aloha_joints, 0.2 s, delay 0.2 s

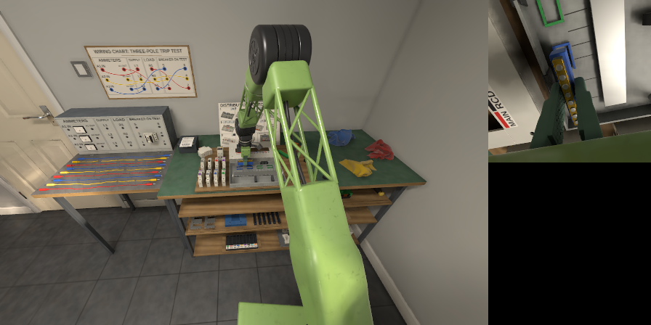R joints -17 41 102 0 37 100, 826 239 47, 0 0 -100, -99 -13 0, 15. Torso joints 581. Base. Head 3 38. Camera 26 200 694, 78 4 -62, 6 -100 0
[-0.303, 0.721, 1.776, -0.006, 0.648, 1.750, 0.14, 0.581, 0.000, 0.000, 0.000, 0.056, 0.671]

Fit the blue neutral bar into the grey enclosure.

[-0.306, 0.736, 1.783, -0.002, 0.624, 1.750, 0.00, 0.581, 0.000, 0.000, 0.000, 0.055, 0.671]
